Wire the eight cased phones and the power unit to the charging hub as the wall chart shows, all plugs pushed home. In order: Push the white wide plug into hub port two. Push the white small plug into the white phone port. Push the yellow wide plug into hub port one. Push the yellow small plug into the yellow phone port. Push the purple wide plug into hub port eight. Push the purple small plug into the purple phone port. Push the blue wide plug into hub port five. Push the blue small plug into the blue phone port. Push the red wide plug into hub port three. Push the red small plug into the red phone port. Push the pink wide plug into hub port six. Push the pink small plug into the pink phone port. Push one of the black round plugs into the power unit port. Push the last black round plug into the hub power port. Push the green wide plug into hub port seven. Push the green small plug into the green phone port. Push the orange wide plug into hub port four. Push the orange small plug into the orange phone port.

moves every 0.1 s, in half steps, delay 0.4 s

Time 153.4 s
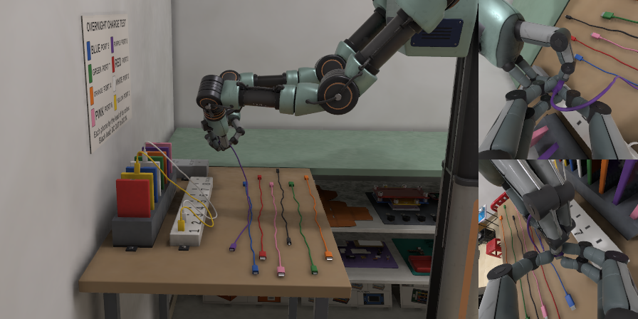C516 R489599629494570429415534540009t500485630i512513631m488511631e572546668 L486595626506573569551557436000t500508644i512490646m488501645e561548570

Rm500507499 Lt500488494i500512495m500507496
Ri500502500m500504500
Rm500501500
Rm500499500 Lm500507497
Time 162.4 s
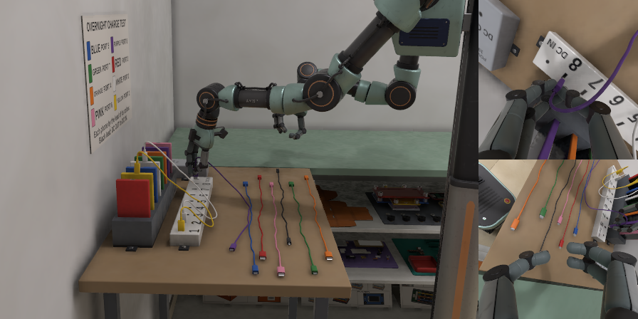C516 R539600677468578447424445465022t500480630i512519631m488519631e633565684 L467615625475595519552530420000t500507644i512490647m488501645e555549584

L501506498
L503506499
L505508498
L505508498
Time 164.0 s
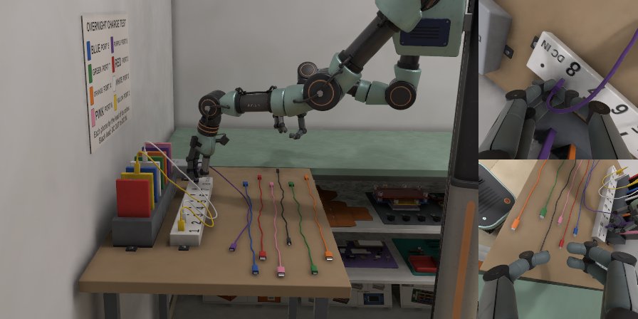C516 R539600677468578447424445465022t500480630i512519631m488519631e633565684 L468620626474595520551531420000t500505643i512490646m488503644e555549584

L507526492
hold
hold
L504510495499500497500
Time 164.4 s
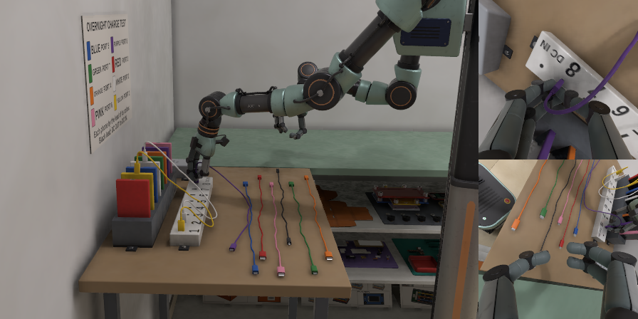C516 R539600677468578447424445465022t500480630i512519631m488519631e633565684 L468621626474595520551531420000t500504642i512489646m488503644e554548584

L503500499500500500500
L501500498
L503500499t500482490i500520491m500513493
Lt500494497i500507498m500505498
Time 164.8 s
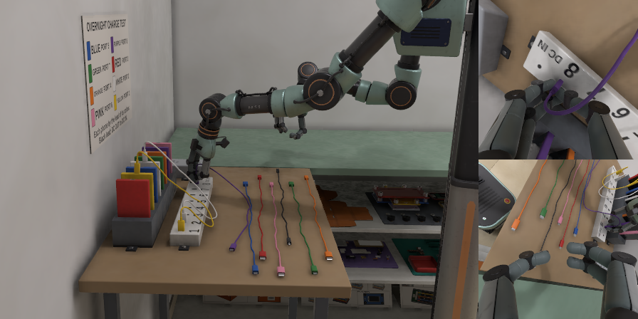C516 R539600677468578447424445465022t500480630i512519631m488519631e632565684 L468622625474594520551531420000t500504642i512489646m488503643e554548584

Lt500501500i500499500m500499500
Lt500502500i500498500m500498500
Lt500502499i500497499m500498499
L501500498t500503499i500497499m500497499
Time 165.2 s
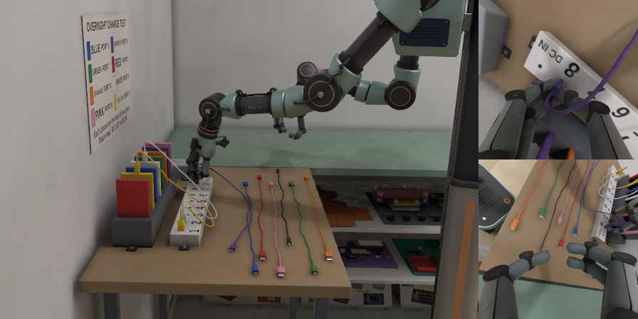C516 R539600677468578447424445465022t500480630i512519631m488519631e633565684 L468622625474594520551531420000t500504642i512489647m488503644e555549584

Lt500509501i500493499m500485501
Lt500509503i500493500m500483503
Lt500508503i500497501m500486503
Lt500505502i500501501m500492502
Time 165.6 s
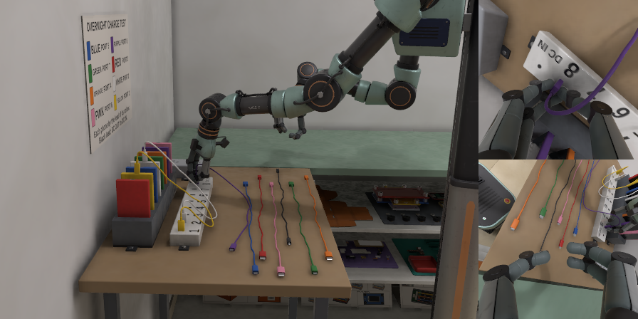C516 R539600677468578447424445465022t500480630i512519631m488519631e633565684 L468622625474595520551531420000t500507642i512485647m488501644e555549584

Lt500504501
Lt500505501
hold
Lt500505502
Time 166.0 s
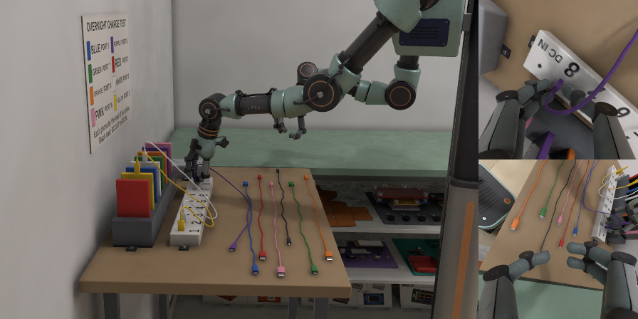C516 R539600677468578447424445465022t500480630i512519631m488519631e633565684 L468622625474594520551531420016t500515644i512480647m488485646e555549584

Lt500505502
Lt500505502
L505500498t500505502
L508502495t500506502
L512500492499500497500
L514480491
L514456491500500500500
L523440496503498499500t500499500
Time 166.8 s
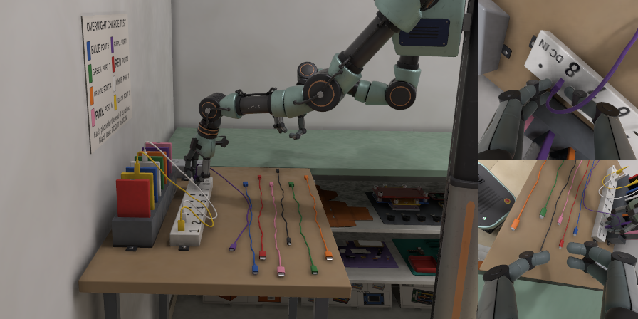C516 R539600677468578447424445465022t500480630i512519631m488519631e633565684 L468621625474594520551531420019t500518645i512482647m488483647e555549584

L535440503507496494500t500497499
L552446516510490485500t500496499
L566454524512486479500
L568466513512480479500
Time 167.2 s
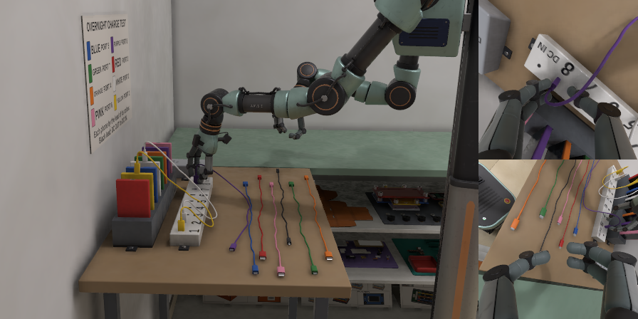C516 R539601677468578447424446465022t500480630i512519631m488519631e633565684 L470617624475595520551530420024t500523647i512481647m488483647e558552583

L562476496509474482500
L549488474503470486500
L538496457500468489500
L536502447497464490500
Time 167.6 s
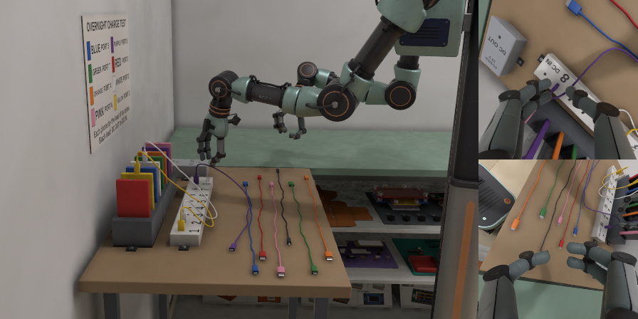C516 R539600677468578447424445465022t500480630i512519631m488519631e633565684 L480606627482595525560530426021t500520646i512481647m488482647e565555583

L534502447495464490500
L533502448495464490500
L534502447495464492500
L534504447495464492500
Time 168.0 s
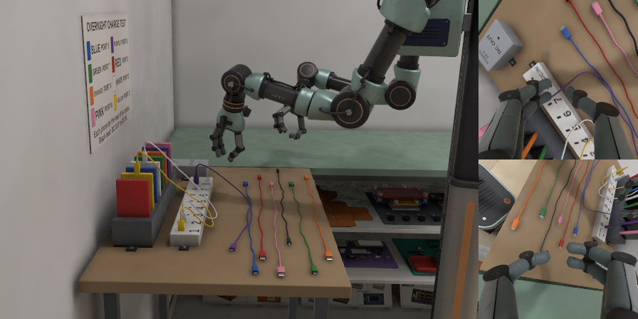C516 R539600677468578447424445465022t500480630i512519631m488519631e633565684 L492603622487596525577526442020t500519646i512481647m488482647e573559581

L533502448497464492500
L531502448497464492500
L531502448495466492500
L532502450495466492500
